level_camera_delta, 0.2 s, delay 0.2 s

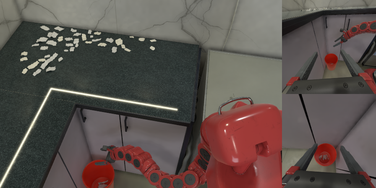R -234 1476 705, -68 69 23, 27 -6 96, 79. L -298 1273 371, 0 37 93, 100 -4 2, 80. Camera 2036, 0 79 62, 100 0 0

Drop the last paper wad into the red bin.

done
